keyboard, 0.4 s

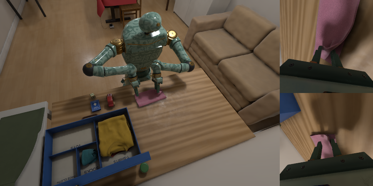R 7 875 558, 24 82 -51, -23 56 79, 30. L 177 875 596, 10 83 -55, -28 56 78, 29. Base. Camera 1677, 3 84 54, 100 -4 0

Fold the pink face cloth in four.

R> a6 r34 w4 i8 q1 j2 z4 L> d9 r32 w12 i7 j2 z3
